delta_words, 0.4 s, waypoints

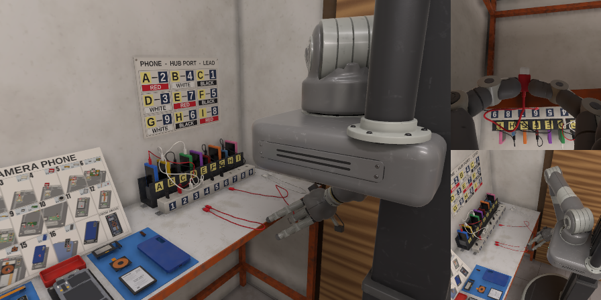R 230 516 887, -48 69 53, -78 -7 -62, 8, tips 0 -18 159, 30 120 161, 0 13 161, -30 126 155. Base. Camera 1267, -1 27 96, 100 4 0

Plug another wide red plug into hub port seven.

R left 2 down 33 away 1 tipaway 6 ccw 5 tipleft 2 close 8t500515491i500505495m500479485 B500500500
